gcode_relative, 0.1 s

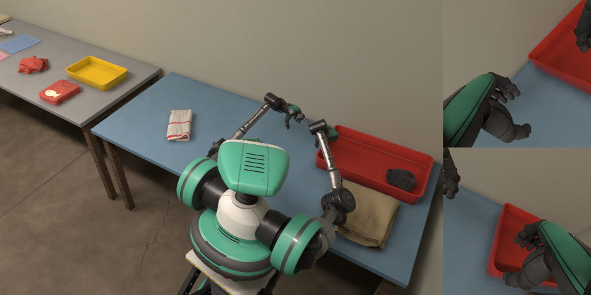R 699 29 173, 11 8 -99, 99 -12 10, 55, tips 15 12 124, 21 82 125, 4 82 125, -12 82 122, -28 85 109. L 731 203 173, 8 -12 -99, -97 23 -11, 55, tips 15 -12 124, 21 -82 126, 4 -82 125, -13 -82 121, -28 -84 109. Base. Camera -519 -423 1296, 55 48 -68, 64 -77 -3

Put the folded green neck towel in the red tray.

T2 G91 G1 X0.0 Y0.0 Z0.0 A0.0 B0.0 C0.0 S55.0
M100 (base) -8.7 19.3 -1.2
